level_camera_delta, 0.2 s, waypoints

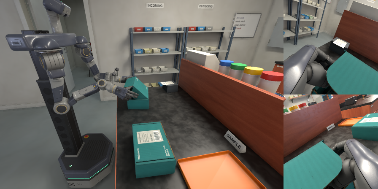R -59 406 830, 77 52 37, 51 -16 -85, 43, tips 15 17 124, 24 77 125, 7 73 126, -10 41 60, -22 41 54. L -55 402 1035, 77 51 -38, -52 16 -84, 1, tips 19 -37 124, 27 -57 128, 6 -50 125, -10 -43 56, -22 -42 51. Base. Camera 1337, -1 44 90, 100 2 0

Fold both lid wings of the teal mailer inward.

R500501501500499500525t501484498i500510498m499507500r500500502l501499503 L500505497500502502499t499488496i494517493m500506497r500500500l501501501 B500500500
